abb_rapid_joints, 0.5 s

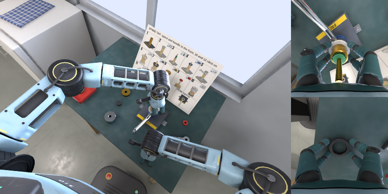R joints 89 35 -115 125 -107 69 -95, 322 -89 15, 0 0 -100, 99 15 0, 46, tips 19 -31 131, 19 31 131, -19 31 131, -19 -31 131. L joints 91 3 -104 66 -83 78 104, 512 -27 83, 0 0 -100, 74 68 0, 37, tips 19 26 131, 19 -27 131, -19 -27 131, -19 26 131. Torso joints 719. Base. Camera 193 -96 757, 46 17 -87, 43 -90 5
T_ROB_R: MoveAbsJ [88.8,35.0,-115.5,125.0,-106.5,69.3,-95.3], vmax, fine, tool0;
T_ROB_R: g_MoveTo 45.6;
T_ROB_R: Set_thumb [18.5,-30.9,131.2];
T_ROB_R: Set_index [18.6,30.9,130.9];
T_ROB_R: Set_middle [-18.6,30.6,130.8];
T_ROB_R: Set_ring [-18.6,-30.6,130.8];
T_ROB_L: MoveAbsJ [91.3,2.8,-104.4,65.6,-82.7,77.6,104.4], vmax, fine, tool0;
T_ROB_L: g_MoveTo 36.9;
T_ROB_L: Set_thumb [18.8,26.1,130.6];
T_ROB_L: Set_index [18.6,-27.0,130.9];
T_ROB_L: Set_middle [-18.6,-26.8,131.0];
T_ROB_L: Set_ring [-18.6,25.6,130.9];
Set_torso [719.2];
Set_base [0.0,0.0,0.0];

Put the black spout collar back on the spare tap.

T_ROB_R: MoveAbsJ [89.8,35.5,-114.8,126.0,-105.3,70.1,-95.4], vmax, fine, tool0;
T_ROB_R: g_MoveTo 22.8;
T_ROB_R: Set_thumb [18.5,-26.4,131.3];
T_ROB_R: Set_index [18.6,26.7,131.0];
T_ROB_R: Set_middle [-18.6,26.4,130.9];
T_ROB_R: Set_ring [-18.6,-26.2,130.9];
T_ROB_L: MoveAbsJ [92.8,3.3,-103.5,66.4,-81.9,79.1,104.7], vmax, fine, tool0;
T_ROB_L: g_MoveTo 46.0;
T_ROB_L: Set_thumb [18.9,31.1,130.5];
T_ROB_L: Set_index [18.6,-32.2,130.8];
T_ROB_L: Set_middle [-18.6,-32.8,130.9];
T_ROB_L: Set_ring [-18.6,31.6,130.6];
Set_base [-0.2,-0.1,0.0];
